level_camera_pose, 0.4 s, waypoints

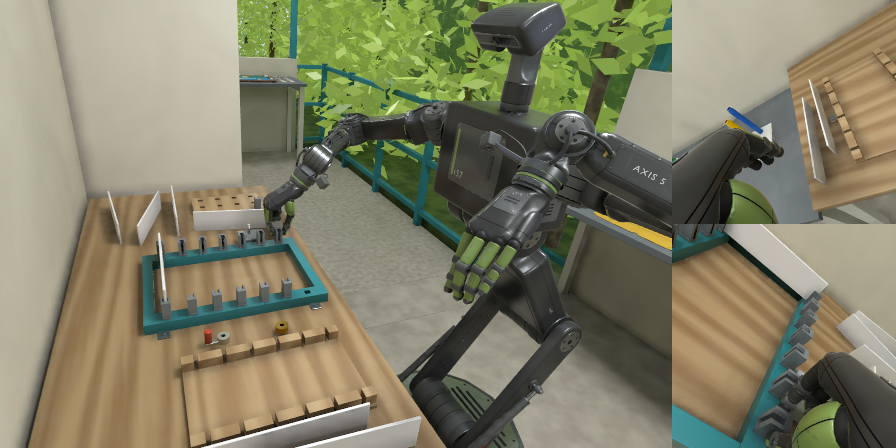R -123 537 1053, -2 100 0, -93 -2 -36, 5, tips 15 33 125, 15 61 126, 7 45 65, -10 41 58, -22 41 52. L 232 327 538, 0 100 0, 80 0 60, 96, tips 15 12 123, 21 -106 124, 4 -106 125, -13 -107 122, -28 -104 102. Base. Camera 1434, 3 43 90, 100 -7 0
R469634513498600500407498464005t500500500i500500500m500500500r500500500l500500500 L558582384500600500580500560096t500500500i500500500m500500500r500500500l500500500 B500500500

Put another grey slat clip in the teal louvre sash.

R469634513498600500407498464015t500492499i499508499m500499501r500500501l501499500
